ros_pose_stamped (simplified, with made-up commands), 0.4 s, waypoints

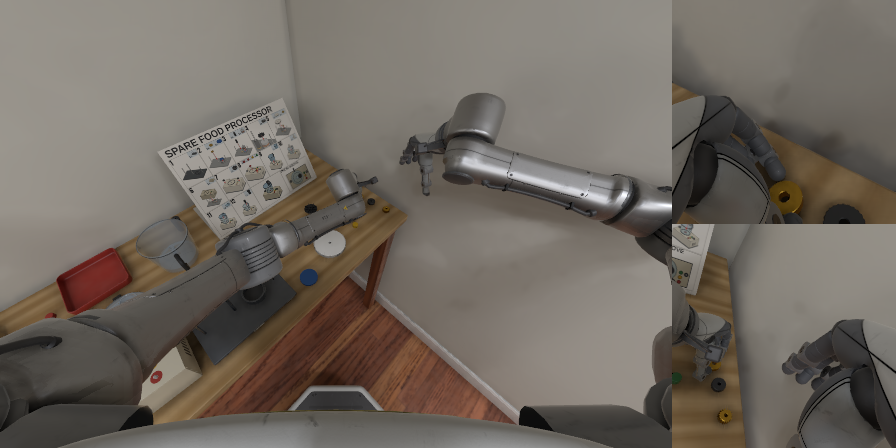R 642 -203 242, 0 0 -100, 98 20 0, 104, tips 9 -10 133, 25 112 135, 6 113 135, -11 113 131. L 795 -89 5, 10 -38 -92, -98 -21 -2, 18, tips 16 -27 122, 18 -74 124, 7 -47 80, -11 -43 71. Base. Head 0 52. Camera 132 -2 686, 62 0 -79, 0 -100 0
right_pose: {position: {x: 0.6416, y: -0.2030, z: 0.2424}, orientation: {x: -0.634, y: -0.773, z: 0.001, w: 0.000}}
right_gripper: {position: 0.1037}
right_thumb: {thumb_x: 0.0087, thumb_y: -0.0101, thumb_z: 0.1330}
right_index: {index_x: 0.0249, index_y: 0.1124, index_z: 0.1349}
right_middle: {middle_x: 0.0065, middle_y: 0.1128, middle_z: 0.1353}
right_ring: {ring_x: -0.0114, ring_y: 0.1132, ring_z: 0.1313}
left_pose: {position: {x: 0.7950, y: -0.0890, z: 0.0052}, orientation: {x: 0.760, y: -0.618, z: 0.162, w: 0.120}}
left_gripper: {position: 0.0177}
left_thumb: {thumb_x: 0.0157, thumb_y: -0.0266, thumb_z: 0.1222}
left_index: {index_x: 0.0178, index_y: -0.0737, index_z: 0.1237}
left_middle: {middle_x: 0.0067, middle_y: -0.0471, middle_z: 0.0802}
left_ring: {ring_x: -0.0109, ring_y: -0.0434, ring_z: 0.0713}
base: {forward: 0.0000, left: 0.0000, turn_left: 0.000}
head: {pan: 0.001, tilt: 0.901}

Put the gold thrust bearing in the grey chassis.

right_pose: {position: {x: 0.6411, y: -0.2028, z: 0.2431}, orientation: {x: -0.634, y: -0.773, z: 0.001, w: 0.000}}
right_thumb: {thumb_x: 0.0088, thumb_y: -0.0099, thumb_z: 0.1331}
right_index: {index_x: 0.0249, index_y: 0.1122, index_z: 0.1349}
right_middle: {middle_x: 0.0065, middle_y: 0.1127, middle_z: 0.1354}
right_ring: {ring_x: -0.0114, ring_y: 0.1130, ring_z: 0.1314}
left_pose: {position: {x: 0.7950, y: -0.0894, z: 0.0072}, orientation: {x: 0.760, y: -0.617, z: 0.163, w: 0.120}}
left_gripper: {position: 0.0119}
left_thumb: {thumb_x: 0.0151, thumb_y: -0.0289, thumb_z: 0.1221}
left_index: {index_x: 0.0180, index_y: -0.0706, index_z: 0.1239}
left_middle: {middle_x: 0.0066, middle_y: -0.0475, middle_z: 0.0805}
left_ring: {ring_x: -0.0112, ring_y: -0.0434, ring_z: 0.0716}
